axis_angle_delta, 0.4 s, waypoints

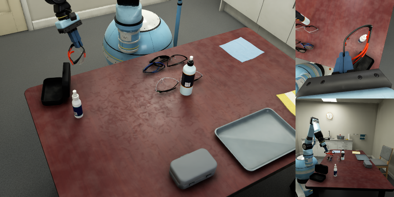R 815 4 1057, 12 40 -91, 92 -38 -5, 5. Camera 1795 604 1819, -69 -19 -70, -30 95 3

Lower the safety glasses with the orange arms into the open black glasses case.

position: 1.5 -13.0 -7.0; rotation: 0.05 0.01 -1.00 2.6; gripper: 0.6
